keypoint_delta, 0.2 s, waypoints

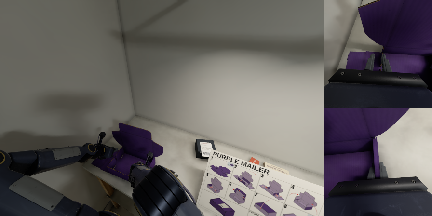R -66 733 396, 19 83 52, 94 1 -35, 9. L -302 656 488, 22 74 64, 94 2 -35, 20. Base. Camera 760, 0 57 82, 100 0 0

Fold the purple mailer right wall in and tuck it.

R518507495507498502499498505 L498484522486526471486525470 B500500500
